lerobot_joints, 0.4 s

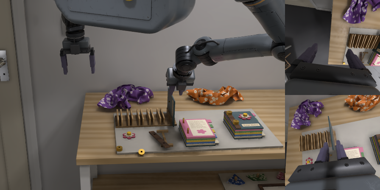R joints 47 24 -92 98 -19 -50 -96, 447 51 165, 50 36 -79, 56 -83 -3, 26. L joints 24 80 -50 121 -68 -22 -31, 318 397 227, 7 -2 -100, 46 -89 5, 94. Torso joints 774. Base. Camera -886 -515 731, 82 43 -38, 47 -88 1
{"right_j1.pos": 47.0, "right_j2.pos": 24.3, "right_j3.pos": -92.0, "right_j4.pos": 97.8, "right_j5.pos": -19.2, "right_j6.pos": -49.7, "right_j7.pos": -95.7, "right_grip.pos": 28, "left_j1.pos": 23.8, "left_j2.pos": 80.4, "left_j3.pos": -50.0, "left_j4.pos": 120.8, "left_j5.pos": -67.6, "left_j6.pos": -21.8, "left_j7.pos": -30.6, "left_grip.pos": 100, "t1.pos": 774.4, "forward.pos": 0.0, "left.pos": 0.0, "turn_left.pos": 0.0}

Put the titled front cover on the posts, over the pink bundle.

{"right_j1.pos": 47.2, "right_j2.pos": 22.6, "right_j3.pos": -92.1, "right_j4.pos": 96.6, "right_j5.pos": -19.9, "right_j6.pos": -51.3, "right_j7.pos": -95.8, "right_grip.pos": 28, "left_j1.pos": 23.7, "left_j2.pos": 80.4, "left_j3.pos": -50.0, "left_j4.pos": 120.7, "left_j5.pos": -67.5, "left_j6.pos": -21.7, "left_j7.pos": -30.7, "left_grip.pos": 100, "t1.pos": 774.4, "forward.pos": -0.1, "left.pos": 0.2, "turn_left.pos": 0.0}
